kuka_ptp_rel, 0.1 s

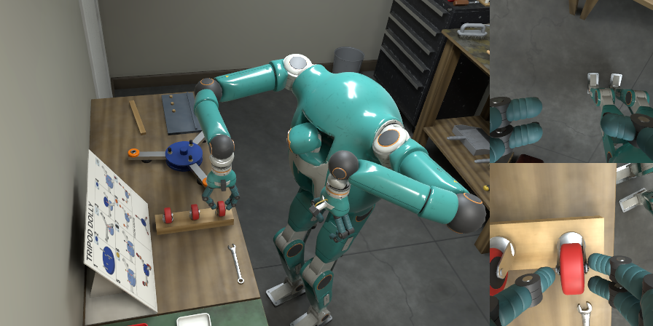R joints 89 34 -69 90 -94 91 94, 456 -18 87, 0 1 -100, -94 35 0, 29, tips 0 -23 145, 12 23 147, -12 22 147. L joints 68 94 -38 130 -70 98 -33, 310 306 208, -1 0 -100, 0 -100 0, 46, tips 0 32 129, 12 -31 130, -12 -31 130. Torso joints 484. Base. Camera 1003 880 1187, -43 -62 -66, -84 54 5

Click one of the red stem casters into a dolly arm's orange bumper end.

R: GRIP(16.6)
R: SET_thumb({thumb_x 0.0, thumb_y -4.4, thumb_z 0.0})
R: SET_index({index_x 0.0, index_y 5.2, index_z 0.0})
L: GRIP(45.8)
